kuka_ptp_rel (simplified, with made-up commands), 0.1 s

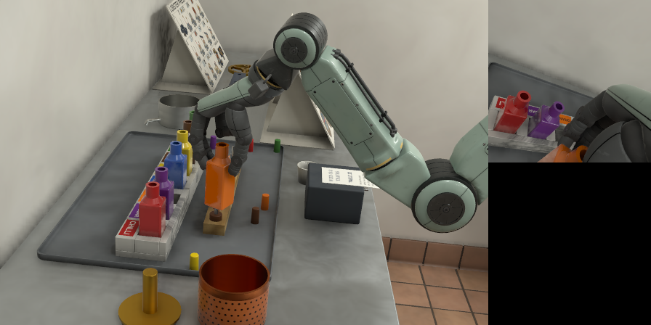R joints 0 29 110 -16 -105 17, 683 -42 162, 0 -1 -100, 89 -45 0, 34, tips 20 27 149, 31 80 150, 8 80 150, -13 49 70. Torso joints 679. Base. Camera 567 943 594, 7 -91 -40, -99 -10 6

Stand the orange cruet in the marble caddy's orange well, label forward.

PTP_REL {A1 3.03, A2 2.04, A3 -3.84, A4 5.14, A5 2.54, A6 -5.37}
GRIP(19.1)
